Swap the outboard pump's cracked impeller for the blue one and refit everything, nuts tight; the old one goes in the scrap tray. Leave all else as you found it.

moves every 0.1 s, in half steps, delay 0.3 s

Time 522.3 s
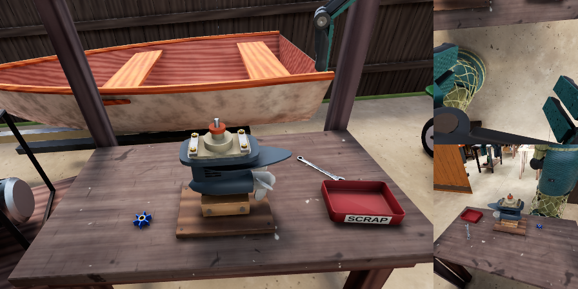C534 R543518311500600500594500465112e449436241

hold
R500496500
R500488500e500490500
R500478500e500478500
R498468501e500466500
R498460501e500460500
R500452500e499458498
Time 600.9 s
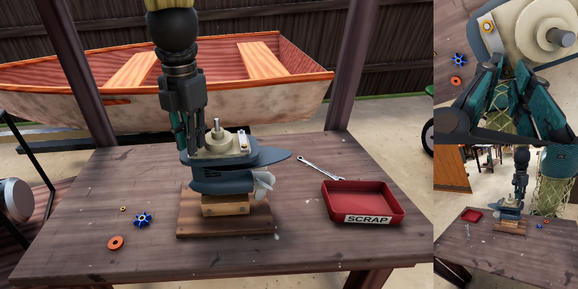C534 R481567357500600501573501432018e490406296

R502500499498610501500
R500504500498610501500
R500506500500610500500e430510514
R501508502499608498500
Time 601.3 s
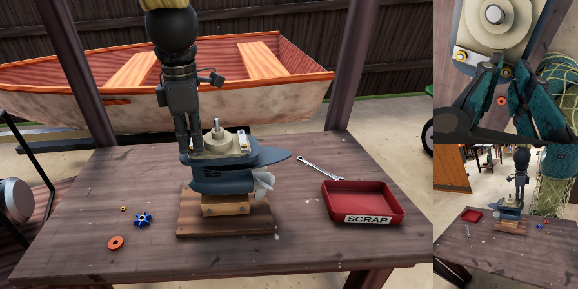C534 R481567357500600501498501400018e474405298

R501508502500596500500
R500508500500574500481
R502504499500546500500
R500502500500518500500
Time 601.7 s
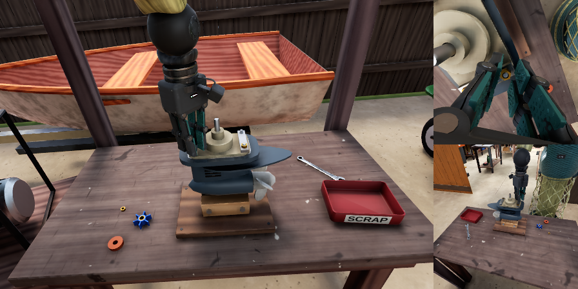C534 R481569357500600500425500433018e458407301

hold
hold
R500500500500484500500
R500500500500460500500e534492495
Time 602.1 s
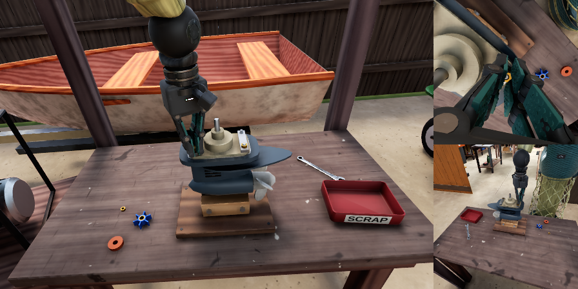C534 R481570357499600500409499458008e451409302

R500500500500432500500
R500500500500406500500
R500500500500394500500
R500500500500390500500e581492489
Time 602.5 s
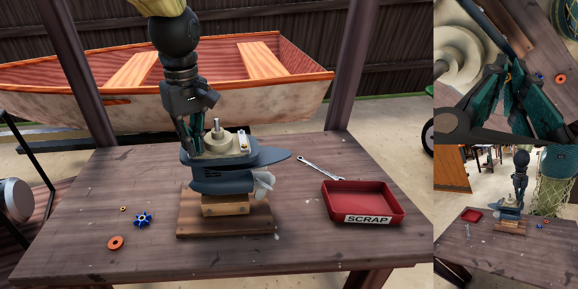C534 R481570357500600500420500440007e454409302

R500500500501390502500
R500500500501390502500
R500500500499392503500
R498500501498390501500
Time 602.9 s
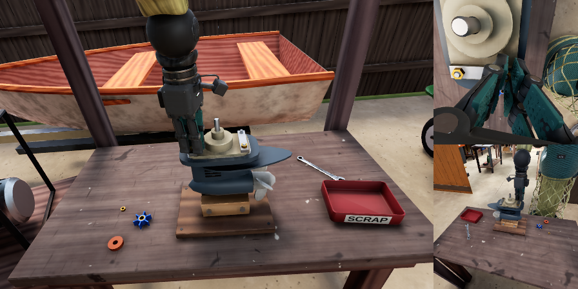C534 R481569357501600500488500401007e468407300

R500500500500390500500
R500500500501392502500e585512489
R500500500501390502500
R500500500499390503500
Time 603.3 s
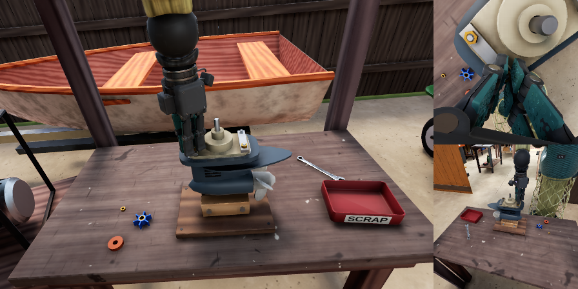C534 R481569357501600500565500424007e483407299

R500500500498390501500e592528485
R500500500500390500500
R500500500500392500500
R500500500500390500500
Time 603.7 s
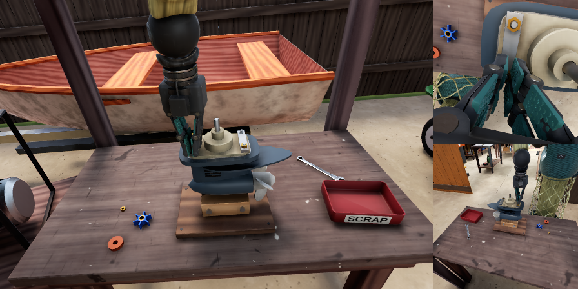C534 R481569357500600500600500497007e501410297

R500500500498390501500e590546484
R500500500498390501500
R500500500501390502500
R500500500501390502500e568548487
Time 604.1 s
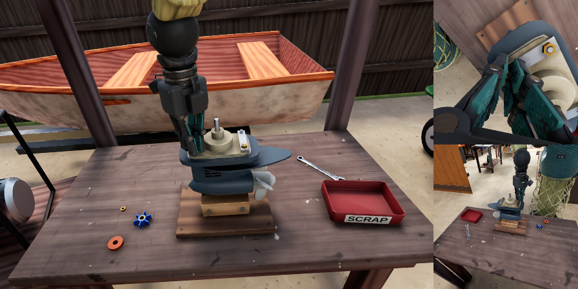C534 R481569357500600500569499572007e518417294

R498500501500390500500
R500500500500390500500e556546489
R500498500498390501500
R500498500498394501500
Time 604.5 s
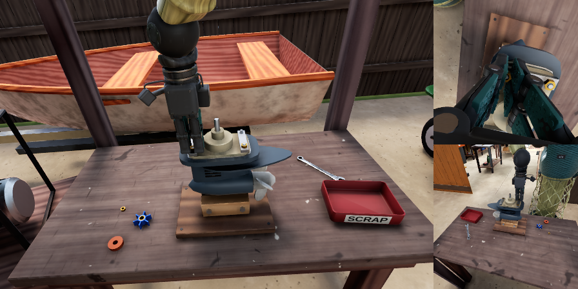C534 R481569357500600500493500600007e535427291

R500498500500420500500e531532494
R500498500500462500500
R500500500500490500500
hold
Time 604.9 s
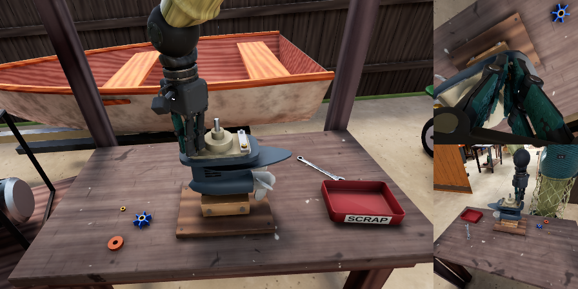C534 R481569357500600500424500565007e545436290

hold
R500500500500502500511
hold
hold
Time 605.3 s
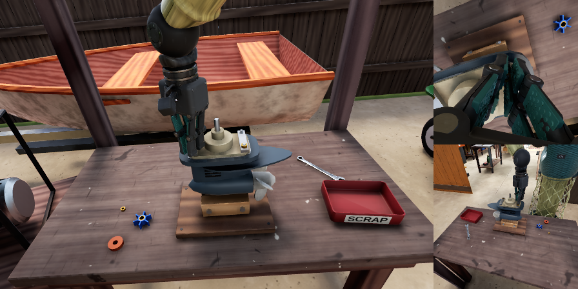C534 R481569357500600500418500557007e547438289

hold
R499496498500526500500
R497492499500570500500
R495488498500600500500e463458503
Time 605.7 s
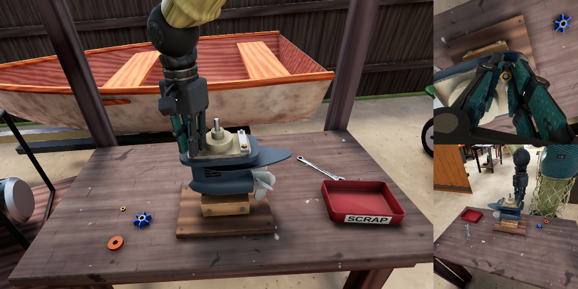C534 R481569357500600500418500557018e547438289

R495488498500610500500e458456503
R496492497500610500500e453454506
R497496499500612500500e445452508
R498498501500612500500
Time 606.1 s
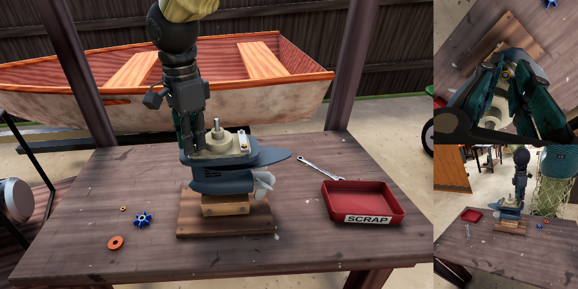C534 R481568357500600500460500591018e543433289

R498500501500610500500
R500498500500610500500
R499500498500610500500e427460513
R500498500500610500500
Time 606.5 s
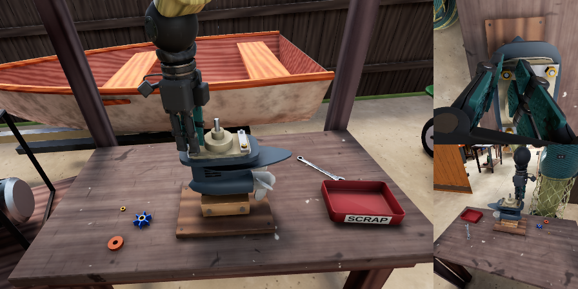C534 R480567357500600501541500591018e531423291

R500500500498610501500
R500498500500610500500
R497500499499610498500
R497500499500610500500e420480512
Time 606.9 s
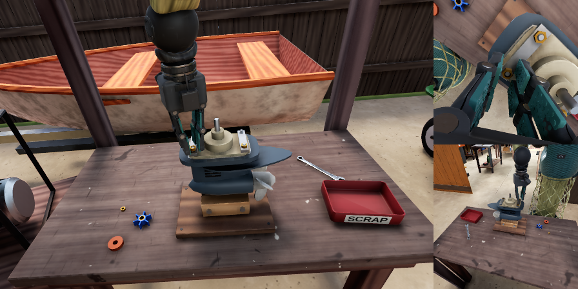C534 R481567357500600501595500531018e514413293

R498500501500610500500
R502500499500610500500
R502498499500610500500
R497498499500610500500e430494509
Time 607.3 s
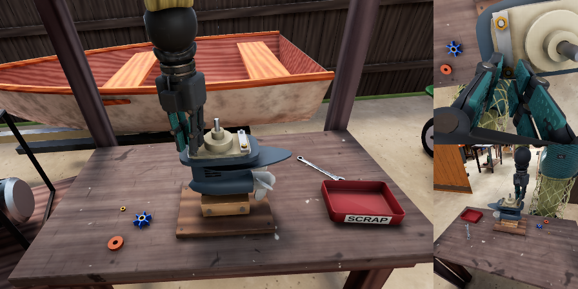C534 R480567357500600501587501450018e496407295

R498500501500610500500
R500502500500610500500
R503504501500610500500
R500506500500610500500
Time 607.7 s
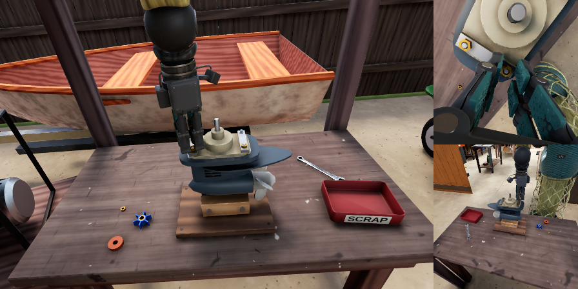C534 R480567357500600501521501402018e479405297

R500510500500608500500e434514516
R501510502500598500500
R503508501500578500500
R500504500500548500481
